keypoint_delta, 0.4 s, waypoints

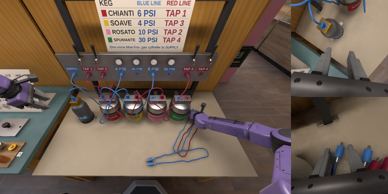R 370 716 495, 15 61 77, 98 0 -19, 38. L -472 408 330, 15 94 31, 36 24 -90, 38. Base. Head 1 48. Camera 738, 0 74 67, 100 0 0

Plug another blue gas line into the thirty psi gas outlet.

R499500500539501493464501508 B500500500
